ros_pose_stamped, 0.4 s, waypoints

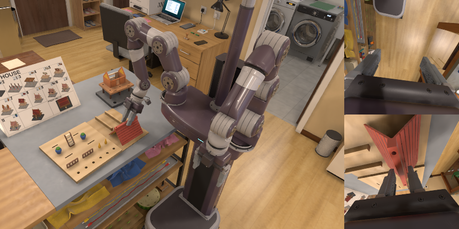R 194 -370 93, 50 2 -87, -3 100 0, 30. L 302 203 298, 1 0 -100, 0 100 0, 94. Base. Camera 867 450 1013, -62 -48 -63, -68 73 11
right_pose: {position: {x: 0.1937, y: -0.3697, z: 0.0932}, orientation: {x: -0.015, y: 0.966, z: 0.004, w: 0.258}}
right_gripper: {position: 0.0301}
left_pose: {position: {x: 0.3015, y: 0.2034, z: 0.2980}, orientation: {x: 0.000, y: 1.000, z: -0.002, w: 0.003}}
left_gripper: {position: 0.0940}
base: {forward: 0.0000, left: 0.0000, turn_left: 0.000}

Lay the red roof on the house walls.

right_pose: {position: {x: 0.1938, y: -0.3703, z: 0.0935}, orientation: {x: -0.015, y: 0.966, z: 0.004, w: 0.258}}
right_gripper: {position: 0.0009}
left_pose: {position: {x: 0.3015, y: 0.2035, z: 0.2980}, orientation: {x: 0.000, y: 1.000, z: -0.002, w: 0.003}}
base: {forward: 0.0001, left: 0.0000, turn_left: 0.000}
